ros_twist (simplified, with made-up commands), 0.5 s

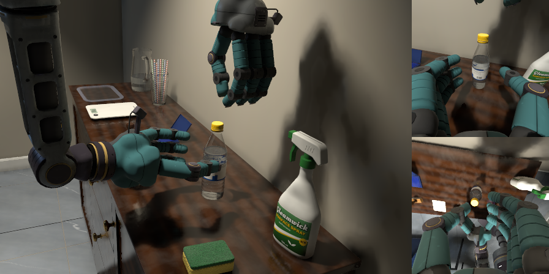R 894 -276 306, -1 1 -100, -61 -79 0, 46, tips 0 -42 232, 37 32 234, 0 32 234, -37 32 234. L 834 -205 134, 82 -53 -20, -53 -84 6, 107, tips 0 70 232, 37 -66 235, 0 -66 235, -37 -66 235. Camera 42 -506 548, 87 30 -39, 35 -94 6

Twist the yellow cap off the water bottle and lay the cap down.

right_twist: {linear: {x: 0.022, y: 0.023, z: -0.032}, angular: {x: 0.01, y: 0.00, z: -0.71}}
right_gripper: {position: 0.033}
right_thumb: {thumb_x: 0.000, thumb_y: 0.016, thumb_z: -0.001}
right_index: {index_x: 0.000, index_y: -0.003, index_z: 0.000}
right_middle: {middle_x: 0.000, middle_y: -0.003, middle_z: 0.000}
right_ring: {ring_x: 0.000, ring_y: -0.004, ring_z: 0.000}
left_twist: {linear: {x: 0.000, y: -0.002, z: -0.017}, angular: {x: -0.07, y: -0.34, z: -0.04}}
left_gripper: {position: 0.107}
left_thumb: {thumb_x: 0.000, thumb_y: 0.000, thumb_z: 0.000}
left_index: {index_x: 0.000, index_y: 0.000, index_z: 0.000}
left_middle: {middle_x: 0.000, middle_y: 0.000, middle_z: 0.000}
left_ring: {ring_x: 0.000, ring_y: 0.000, ring_z: 0.000}
